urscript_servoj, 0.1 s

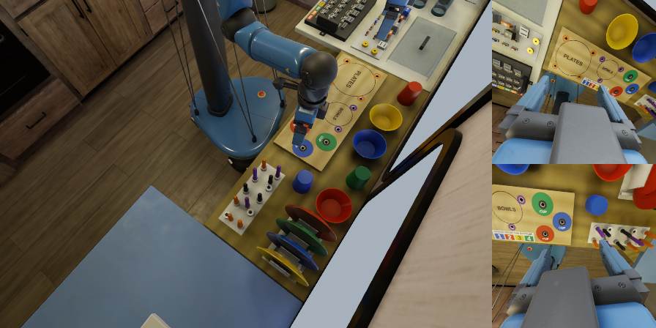R joints 34 7 107 0 -113 -34, 398 -427 971, 0 -1 -100, 0 -100 1, 94. L joints -30 30 84 0 -114 30, 530 -36 1034, 0 -1 -100, 0 -100 1, 94. Torso joints 792. Base. Camera 420 -869 1671, -17 37 -91, 93 36 -3
servoj([0.5950, 0.1161, 1.8626, -0.0009, -1.9787, -0.5952]) # right
rq_move(0) # right
servoj([-0.5178, 0.5237, 1.4719, 0.0006, -1.9952, 0.5183]) # left
rq_move(0) # left
set_torso([0.792])
set_base([0.000, 0.000, 0.0000])

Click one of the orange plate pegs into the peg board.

servoj([0.6026, 0.1202, 1.8522, 0.0027, -1.9743, -0.6014]) # right
servoj([-0.5242, 0.5291, 1.4618, -0.0029, -1.9924, 0.5229]) # left
set_base([0.003, -0.026, -0.0338])
